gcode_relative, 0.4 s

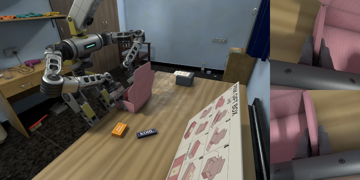R 455 -163 26, 64 -6 -77, -9 -100 0, 14. L 475 44 39, 65 -7 -76, -10 -100 0, 10. Base. Camera 835 -734 528, -42 76 -49, 89 45 -6

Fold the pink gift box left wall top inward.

T1 G91 G1 X0.0 Y0.0 Z0.0 A0.0 B0.0 C0.0 S13.5
T2 G91 G1 X0.1 Y-1.2 Z-18.9 A2.8 B-0.7 C0.2 S8.5
